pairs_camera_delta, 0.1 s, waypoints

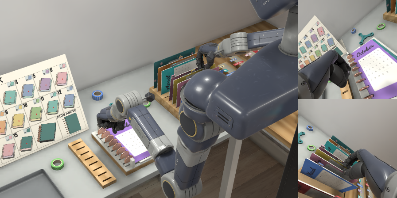R 213 -125 1888, -14 67 73, -57 -66 49, 4, tips 15 38 124, 24 56 125, 6 56 125, -10 41 66, -21 39 60. L -120 112 1691, -3 79 62, 59 51 -63, 0, tips 21 -44 80, 18 -47 124, 6 -44 75, -10 -40 66, -22 -38 60. Base. Camera 2049, 3 -78 -62

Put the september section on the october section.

R: position x=+1 y=+20 z=+14 rotation rx=+0.0 ry=+0.2 rz=+0.3 grip=-1 thumb thumb_x=+0 thumb_y=+0 thumb_z=+0 index index_x=+0 index_y=+0 index_z=+1 middle middle_x=+1 middle_y=+0 middle_z=+1 ring ring_x=+0 ring_y=+1 ring_z=-1 little little_x=+0 little_y=+0 little_z=+0 | L: position x=+0 y=+0 z=+0 rotation rx=+0.3 ry=-0.3 rz=-0.1 thumb thumb_x=+0 thumb_y=+0 thumb_z=+0 index index_x=+0 index_y=-1 index_z=+1 middle middle_x=+0 middle_y=+0 middle_z=+0 ring ring_x=+0 ring_y=+0 ring_z=+0 little little_x=+0 little_y=-1 little_z=+0 | base forward=+0 left=+1 turn_left=+0.0
